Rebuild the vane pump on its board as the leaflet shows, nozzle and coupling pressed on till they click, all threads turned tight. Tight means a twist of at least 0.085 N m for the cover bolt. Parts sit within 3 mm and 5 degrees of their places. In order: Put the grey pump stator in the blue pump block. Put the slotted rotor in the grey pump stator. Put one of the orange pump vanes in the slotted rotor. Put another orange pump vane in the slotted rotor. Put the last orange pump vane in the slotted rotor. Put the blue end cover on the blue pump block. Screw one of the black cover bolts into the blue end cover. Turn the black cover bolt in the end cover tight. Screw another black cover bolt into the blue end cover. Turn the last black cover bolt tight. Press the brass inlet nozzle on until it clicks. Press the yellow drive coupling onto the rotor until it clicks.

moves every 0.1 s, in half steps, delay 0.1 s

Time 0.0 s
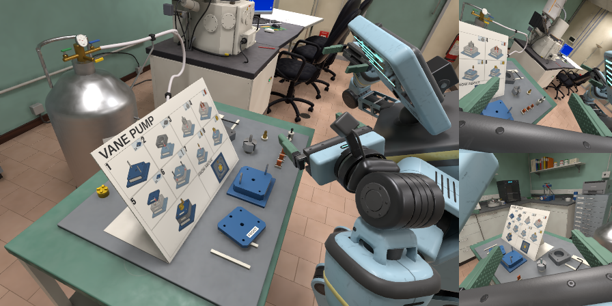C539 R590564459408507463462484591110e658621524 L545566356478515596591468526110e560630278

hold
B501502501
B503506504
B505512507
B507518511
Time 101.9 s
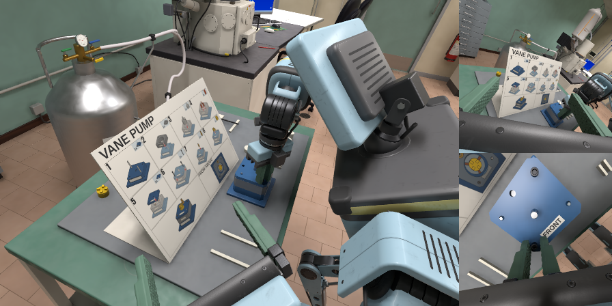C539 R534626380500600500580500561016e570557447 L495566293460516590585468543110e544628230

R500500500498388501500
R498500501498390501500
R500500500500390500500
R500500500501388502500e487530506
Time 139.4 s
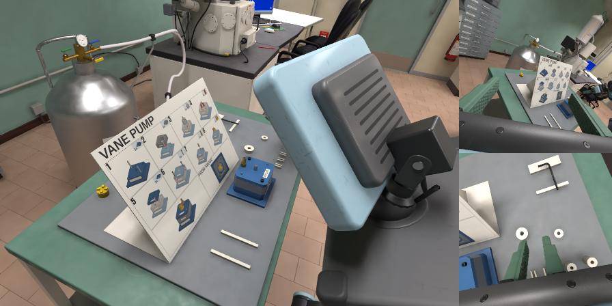C539 R545611443459588522547500588023e632598454 L477567249460515590585468543110e526628186

hold
hold
hold
hold
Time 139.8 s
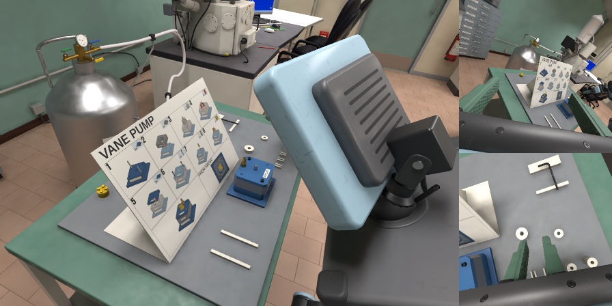C539 R545612444459588522547500588023e632598454 L477566250460516590585468543110e526628186

hold
L498502501
L495504504502502499500
L491506505502502496500
L487508506503502495500e494504505
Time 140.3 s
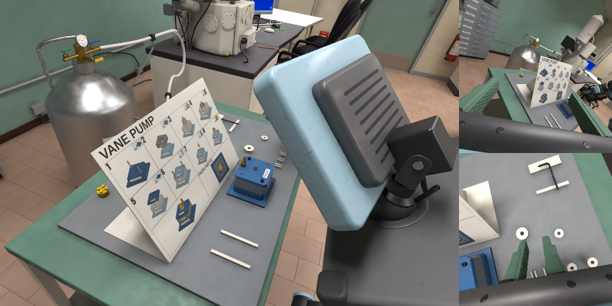C539 R545612444459588522547500588023e632598454 L477567250461515591585468542110e526628186

L484510512503504495500e485506510
L481514514502504493500e485508510
L478518517503504492500e486508512
L476518521505506490500e485508513
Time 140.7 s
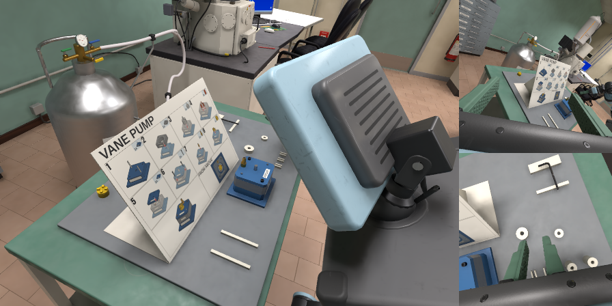C539 R545612444459588522547500588023e632598454 L473569252464515592584463539110e524629188

L474522525504506489500e482506513
L471524531504506489500e479506516
L469526535504508489500e477508520
L469528538502508487500e476508521
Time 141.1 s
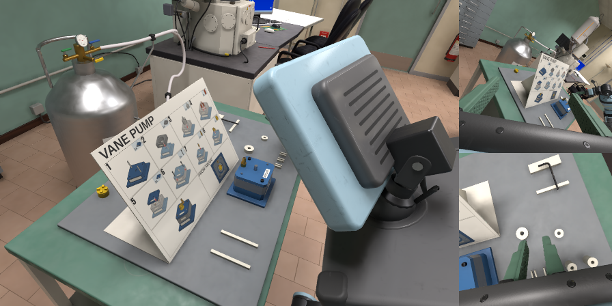C539 R545612444459588522547500588023e632598454 L468574258470515594583455534110e520631191

L469530543501508486500e474508522
L470532551501510486500e473506524
L471534555501510486500e473504524
L475536559499510487500e471506528
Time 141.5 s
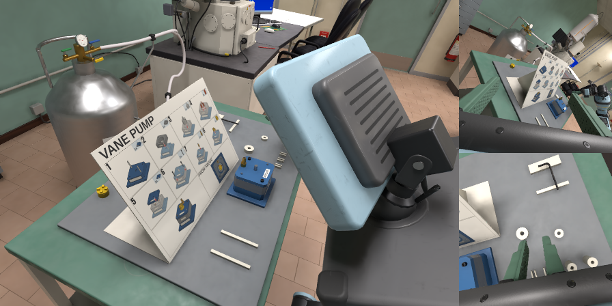C539 R545612444459588522547500588023e632598454 L461580268478517596580447528110e515632196

L476538564498510486500e471502528
L477538568497510487500e471498528
L473538569496510490500e468498533
L463540573499510493500e463498540
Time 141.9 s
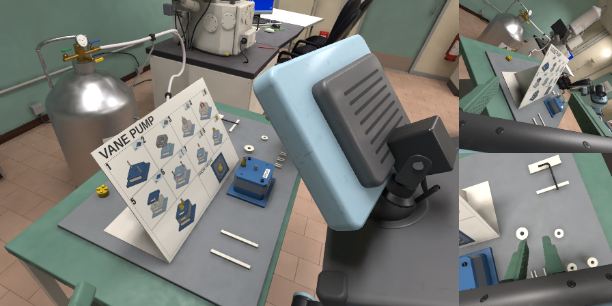C539 R545611444459588522547500588023e632598454 L456589282488520597576439522110e508633202

L448540577502510499500e458502553
L436542585501508504500e453504568
L434544595498508510500e451498575
L441544605496508514500e454490578
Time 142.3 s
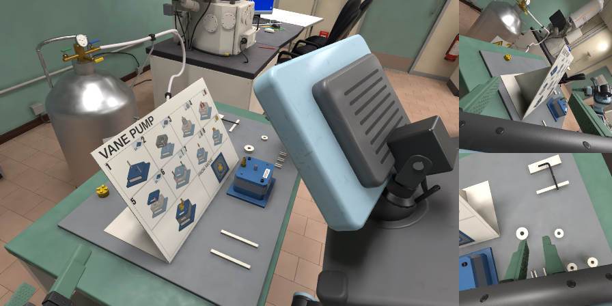C539 R545611444459588522547500588023e632598454 L445597300497521598576438516110e499633214

L449542609493508517500e457482578
L461542607489508518500e461476577
L466542604486508520500e465470576
L474538600484508522500e471466573
